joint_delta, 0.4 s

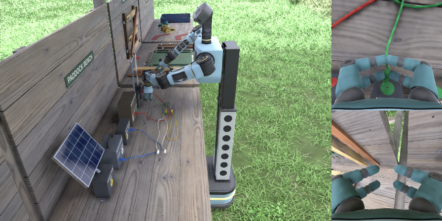R joints 38 101 -70 134 21 -56 -8, 422 -446 145, 61 -35 -71, 32 93 -18, 25, tips 19 -20 109, 19 21 109, -19 21 109, -19 -21 110. L joints 67 -6 -90 59 69 -79 -19, 464 -84 34, 1 0 -100, -7 100 -1, 0, tips 19 5 106, 19 -5 106, -19 -10 106, -19 12 107. Torso joints 786. Base. Camera 210 1732 977, 6 -87 -49, -100 -5 -4

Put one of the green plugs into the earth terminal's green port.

Rt500500500i500500500m500500500r500499500 L497481507439497510504501t500486487i500520479m500520479r500478478 B500500500
